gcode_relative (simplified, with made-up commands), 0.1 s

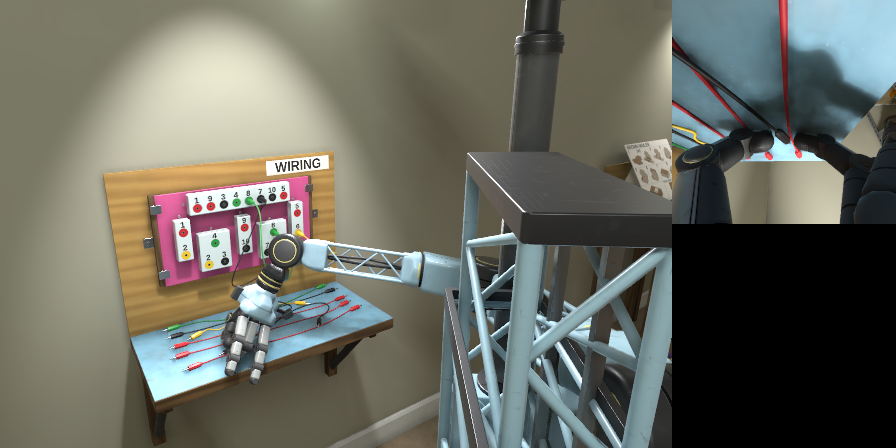R -640 437 746, -48 -32 -82, 53 -85 2, 23, tips 0 -24 157, 30 125 157, 0 22 160, -30 125 157. Base. Camera -245 -458 1342, -14 95 -29, 99 14 -1

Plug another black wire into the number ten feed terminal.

G91 G1 X-2.5 Y1.1 Z0.0 A0.0 B0.0 C0.0 S17.1
M100 (thumb) 0.0 2.2 -0.1
M100 (middle) 0.0 -2.6 0.0
